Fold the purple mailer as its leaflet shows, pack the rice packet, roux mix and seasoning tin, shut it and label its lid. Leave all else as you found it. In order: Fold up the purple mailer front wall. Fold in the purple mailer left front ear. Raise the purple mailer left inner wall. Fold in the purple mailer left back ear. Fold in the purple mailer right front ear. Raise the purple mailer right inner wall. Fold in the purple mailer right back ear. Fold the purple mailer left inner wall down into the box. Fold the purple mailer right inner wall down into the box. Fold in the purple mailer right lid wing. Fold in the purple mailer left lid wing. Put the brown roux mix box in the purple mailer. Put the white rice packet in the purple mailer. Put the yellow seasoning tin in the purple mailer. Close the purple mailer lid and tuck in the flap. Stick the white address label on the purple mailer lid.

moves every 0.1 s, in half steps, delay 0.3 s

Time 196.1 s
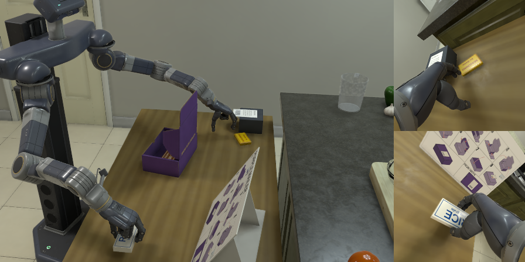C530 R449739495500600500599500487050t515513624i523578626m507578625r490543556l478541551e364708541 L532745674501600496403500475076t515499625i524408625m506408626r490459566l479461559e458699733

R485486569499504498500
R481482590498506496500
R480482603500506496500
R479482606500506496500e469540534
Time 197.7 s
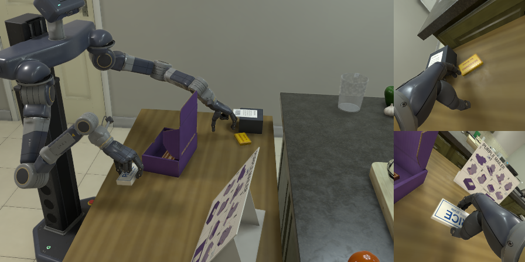C530 R442730567511599497596488473050t514513624i523577626m507578625r490543556l478542551e353733564 L532745675501600496403500475076t515499624i524408625m506408626r490459566l479461559e458699733

R522498606e575494508
R527498603498502496500e585488513
R537502600e596482517
R546504596e601474525
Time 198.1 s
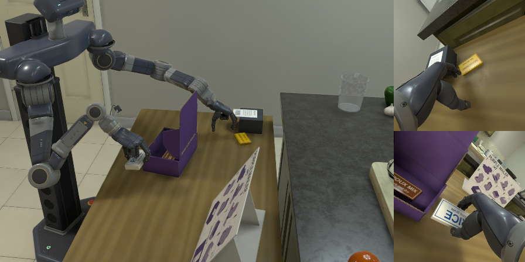C530 R447730591515599495594484471050t514513624i523577626m507578625r490543556l478542551e365734567 L532745675501600496403500475076t515499624i524408625m506408626r490459566l479461559e458699733

R557502591503500503500e601468534
R564504586504500505500e595464541
R559504575502498506500
R548502560502498506500t502520497
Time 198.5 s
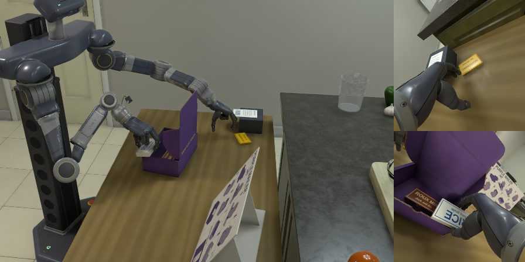C530 R455730612516599494594483470050t514513624i523577626m507578625r490543556l478542551e385730571 L532745675501600496403500475076t515499625i524408625m506408626r490459566l479461559e458699733

R531500539
R511500517
hold
hold
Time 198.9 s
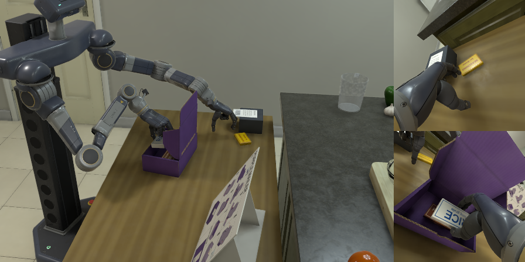C530 R468731629512599496594488469050t514513624i523577626m507578625r490543556l478542551e403723580 L532745675501600496403500475076t515499624i524408625m506408626r490459566l479461559e458699733

hold
hold
hold
R497500497
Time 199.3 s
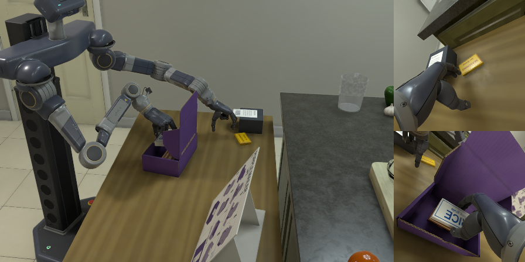C530 R470731631511599496595488470050t514513624i523577626m507578625r490543556l478542551e405722582 L532745675501600496403500475076t515499625i524408625m506408626r490459566l479461559e458699733

hold
R497500497
hold
hold
R507516495503500507500
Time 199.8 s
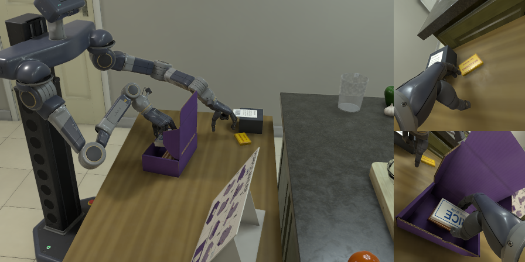C530 R469732631512599496595488470050t514513624i523577626m507578625r490543556l478542551e404723581 L532745675501600496403500475076t515499625i524408625m506408626r490459566l479461559e458699733

R516536491506500515500
R512558493504500516500
R505570496503500512500
R499560498502500506500e480514498
R497540499t502515499i500492499m499493499
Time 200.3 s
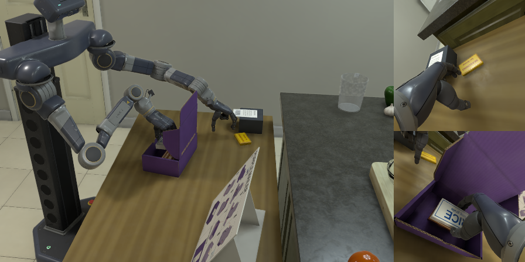C530 R471736630506600498595494470050t514513624i523577626m507578625r490543556l478542551e404723582 L532745675501600496403500475076t515499624i524408625m506408626r490459566l479461559e458699733

R498518501t501505500i500497500m500498500
R497504499500500500500t500499500i500501500m500501500
Rt500498500i500502500m500502500
Rt500497500i500504500m500504500
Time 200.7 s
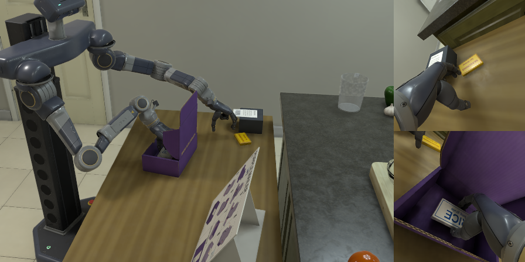C530 R472749630500600500595500470050t514513624i524578626m506578625r490543556l478542551e399726581 L532745675501600496403500475076t515499625i524408625m506408626r490459566l479461559e458699733

Rt500497500i500504500m500505500
Rt500492500i500510500m500511500r500498504l501498502
Rt500495500m500511500r500499504l500499503
Rr500498507l500499504
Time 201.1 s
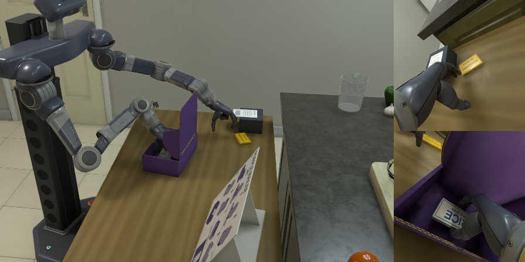C530 R472749630500600500595500470056t515509625i524581626m506581625r490543556l478542551e399727581 L532745675501600496403500475076t515499625i524408625m506408626r490459566l479461559e458699733

Rm500501500l500499503
Rm500498500r500500504l501497504
Rr500500502l501498503
Rr500500502l501499503
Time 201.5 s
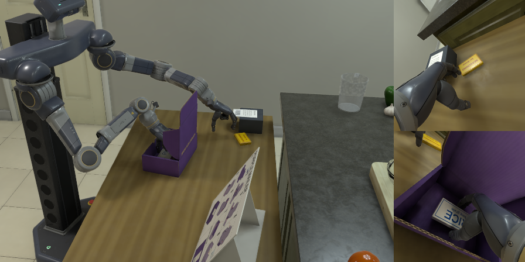C530 R472749630500600500595500470072t514504625i524589626m506592625r490541561l478541554e399727581 L532745675501600496403500475076t515499624i524408625m506408626r490459566l479461559e458699733

hold
Rr500499502
R497494499l500501501 L501498497i500501500
R499474498499500498500 L520500492t500495500i500503500m500502499r500500499
R499450498500500494500 L543500484503500501500t500498500i500501500m500501500r500501500
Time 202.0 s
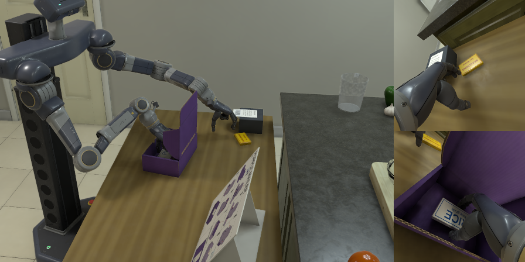C530 R472749630500600500595500470071t514504625i524590626m506590626r490541565l479538559e399727581 L532745675501600496403500475076t515499624i524408625m506408626r490459566l479461559e458699733

R495436498498500490500 L566502477504502500500t500495500i500503500m500503499r500500499
R487432499495500489500 L579502472504502500500t500501500i500499500m501500500r500500501
R470440495497500486500 L572500475
R455452486496498484500e485504480 L554500480504500498500
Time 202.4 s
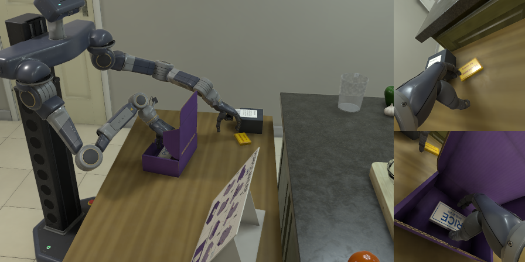C530 R472742630503600499595497470071t514504625i524590626m506590626r490540566l479539560e401725581 L539745673500600497403500476072t515496625i524410625m506409625r490460566l479461559e460698729

R443466467498492486500e459516463 L529498490
R438478448503486490500e429528453 L507496497
R433488430504480494500e400538452
R433490421505478496500e380540461
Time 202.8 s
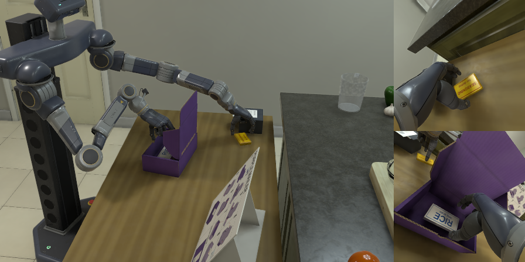C530 R466730627514599496595485471071t514504625i524590626m506590626r490540566l479539560e401724579 L554746668499600500403499476072t515497625i524409625m507409625r490460567l479461559e466693714

R444492415510476498500e373534474
R457494410513474499500t501496500i500504500m500504500e382524486
R470496406514472503500t501494500i500506500m500506500e410508485
R484496403516470507500m500506500e444490473
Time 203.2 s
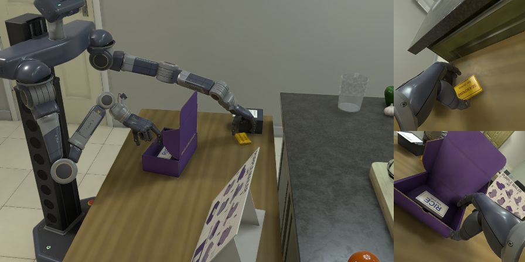C530 R452727612519598503597482485071t514504625i524590626m506590626r490540566l479539560e381732570 L554746668500600500403500476073t515497625i524409625m507409625r490460567l479461559e467693712

R495498405515470511500t500497500
R500500409516470513500
R502498426515476509500
R501498445511482506500
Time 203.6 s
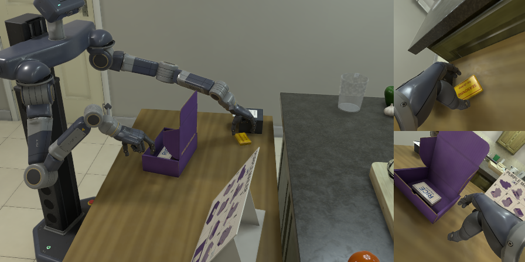C530 R447726592514597518599485505082t515498625i524595626m506595626r490540566l479539560e360734566 L554746668500600500403500476073t515497625i524409625m507409625r490460567l479461559e467693712

R500498470506488504500
hold
hold
hold
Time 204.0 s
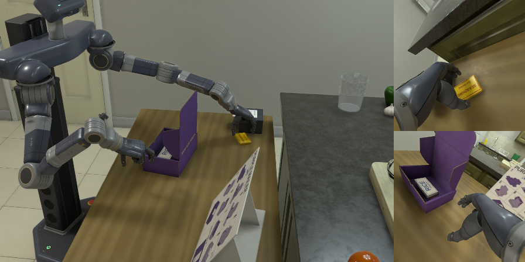C530 R447726578503596528597491520083t515497625i524595626m506596626r490540566l479539560e359728558 L554746668500600500403500476073t515497625i524409625m507409625r490460567l479461559e467693712

hold
hold
hold
hold
R499498503
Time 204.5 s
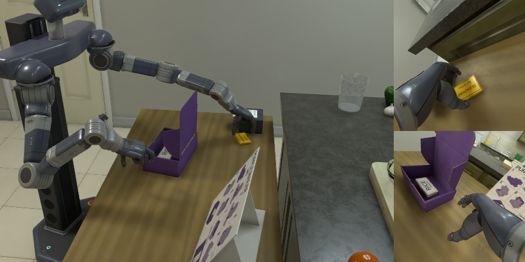C530 R447726577503596529597491521083t515497625i524595626m506596626r490540566l479539560e360727557 L554746668500600500403500476073t515497625i524409625m507409625r490460567l479461559e467693712

hold
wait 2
L496514502e499500498
L494532502t500497500i500505500m500504500
R498500501 L496538502t500496500m500505500
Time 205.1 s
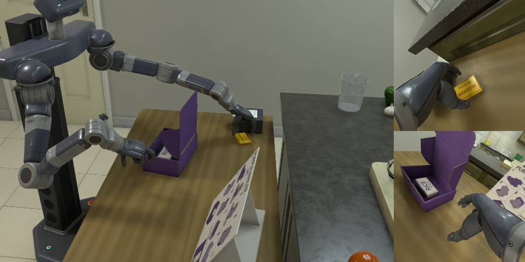C530 R447726578503596529597491521083t515497625i524595626m506596626r490540566l479539560e360727557 L554746668500600500403500476073t515497625i524409625m507409625r490460567l479461559e467693712

L498532501t500496500i500505500
L496520502t500496500i500505500m500505500
Lt500496500i500505500m500505500
Lt500496500i500505500m500505500
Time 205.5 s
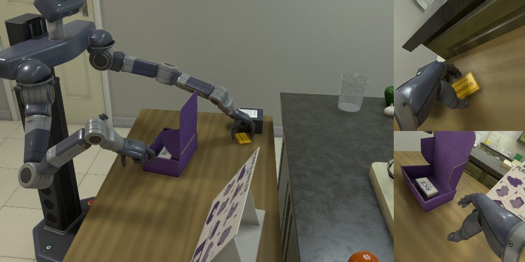C530 R447726578503596529597491521083t515497625i524595626m506596626r490540566l479539560e360727557 L554753668500600500403500476066t515494625i524413625m507413625r490460567l479461559e466694712

Lt500496500i500505500m500505500
Lt500496500i500505500m500505500
Lt500496500i500505500m500505500
Lt500501500i500505500m500505500
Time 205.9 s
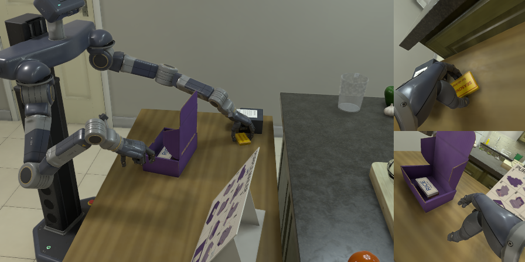C530 R447726578503596529597491521083t515497625i524595626m506596626r490540566l479539560e360727557 L553754668500600500403500476057t515490625i524419625m507419625r490460567l479461559e466696712

Lt500495500i500502500m500501500r500500499
Lt501486499i499505500m499504499r500500497l500500498
Lt502476497i499507499m499507498
L498496501t502477496i499509498m499509497r500500497l501500497
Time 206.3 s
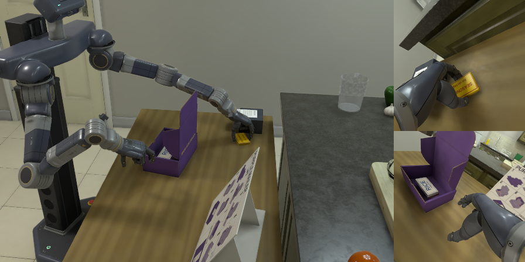C530 R447726578503596529597491521083t515497625i524595626m506596626r490540566l479539560e360727557 L554754668500600500403500476053t515491625i524423625m507423625r490460567l479461559e466696711

L498484501t501477496i499512498m500512497r500500497
L496468502i499513498r500500497l501499498
L488454503r500500497l500500498
L480446504r500500497l500500498
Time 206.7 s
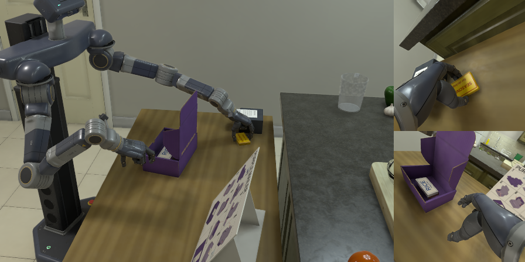C530 R447726578503596529597491521083t515497625i524595626m506596626r490540566l479539560e360727557 L553754668500600500403500476050t515487624i523422625m506422625r490460563l479461557e466696712

L475446502e501480523
L477454501t501477496r500499497l500499498
L486472502
hold
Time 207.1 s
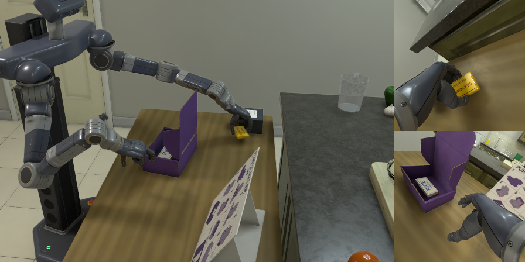C530 R447726578503596529597491521083t515497625i524595626m506596626r490540566l479539560e360727557 L551744668500600500403501476049t515487624i523423625m506423625r490460560l479460554e466693715

Lr500499498l500499498
hold
hold
Lr499498499
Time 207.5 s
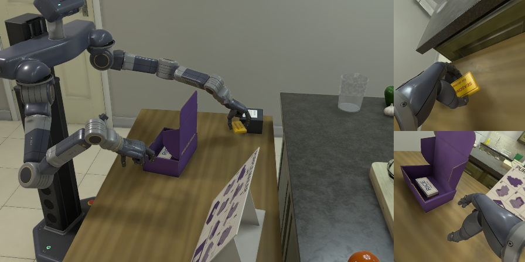C530 R447726578503596529597491521083t515497625i524595626m506596626r490540566l479539560e360727557 L548739668500600500403500476049t515487624i523423625m506423625r490459558l479459553e466691718

hold
L497498499
hold
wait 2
L476490516499502498500
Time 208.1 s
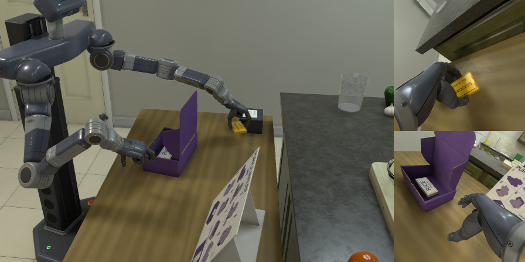C530 R447726578503596529597491521083t515497625i524595626m506596626r490540566l479539560e360727557 L548739668500600500403500476049t515487624i523423625m506423625r490457556l478458551e466691718

L453480532501506497500
L433474547500508496500e470510579
L418470553500510496500e459508590
L411470556500510496500e448512590
L407472553500512496500e443514582
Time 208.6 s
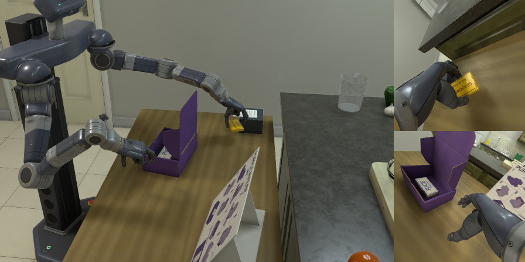C530 R447726578503596529597491521083t515497625i524595626m506596626r490540566l479539560e360727557 L544737671501600501402502478049t515487624i523423625m506423625r490457556l478458551e464692725

L404476546500514496500e438514575
L399480539500516496500e433514569
L396486530500518496500e428516562
L391494519500520496500e424518553
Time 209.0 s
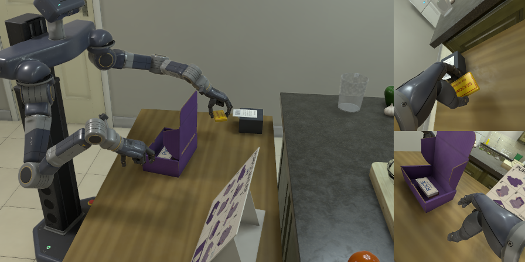C530 R447726578503596529597491521083t515497625i524595626m506596626r490540566l479539560e360727557 L525731683506600500401506486049t515487624i523423625m506423625r490457556l478458551e453695744

L391498504501522493500e427520543
L391502488500522494500e435520531
L398504468500522494500e456518518
L406504450500522496500e486516502
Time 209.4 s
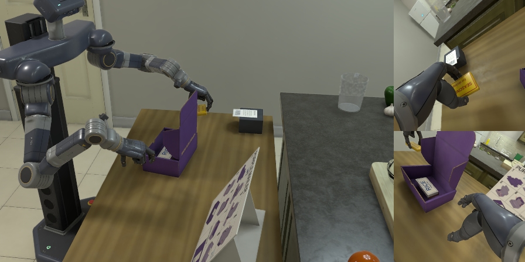C530 R447726578503596529597491521083t515497625i524595626m506596626r490540566l479539560e360727557 L503728689511599500401511499049t515487624i523423625m506423625r490457556l478458551e436699758

L418504432499520498500e521518478
L432504420499518498500e552522457
L448506409499516498500e575522430
L458504403500514500500e586524410
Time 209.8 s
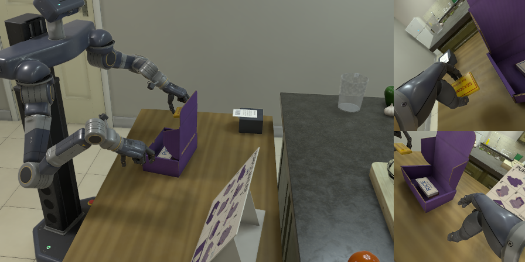C530 R447726578503596529597491521083t515497625i524595626m506596626r490540566l479539560e360727557 L481729683516599497403517516049t515487624i523423625m506423625r490457556l478458551e426703762

L471504397501510502500e589522390
L485504394502506504500e581516380
L497504393502504504500e567506379
L505504396500502506500e551500386
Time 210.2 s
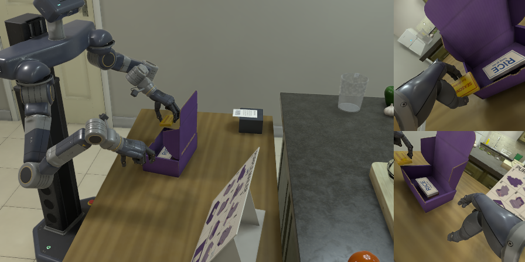C530 R447726578503596529597491521083t515497625i524595626m506596626r490540566l479539560e360727557 L469730664517598495405518527049t515487624i523423625m506423625r490457556l478458551e441708749

L507504413500502506500e534496408
L506502435e520494433
L502500467500500500500
L499498492
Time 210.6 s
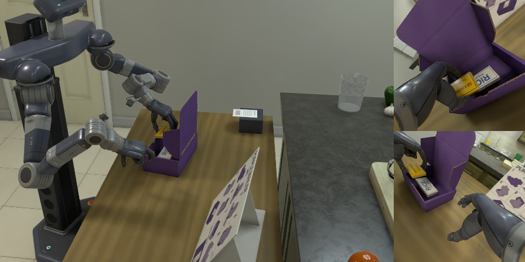C530 R447726578503596529597491521083t515497625i524595626m506596626r490540566l479539560e360727557 L468731640513599496406514530049t515487624i523423625m506423625r490457556l478458551e456710722

L498498501498500501500
hold
L500500500
L508512499502500506500
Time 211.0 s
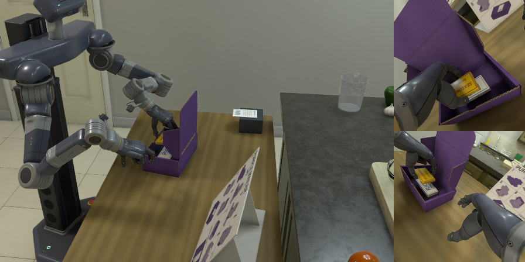C530 R447726578503596529597491521083t515497625i524595626m506596626r490540566l479539560e360727557 L469732631512599497406512530049t515487624i523423625m506423625r490457556l478458551e459709713

L516526496505502511500
L516540496503502514500
L512546497503500514500
L504542500e492510506
